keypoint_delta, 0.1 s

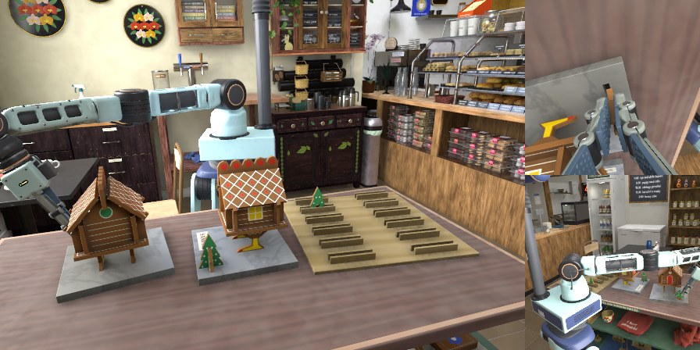R -461 358 733, 39 91 15, -39 2 92, 7. Base. Camera 427, -1 31 95, 100 4 0

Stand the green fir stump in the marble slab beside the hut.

R501505499498500505502500497
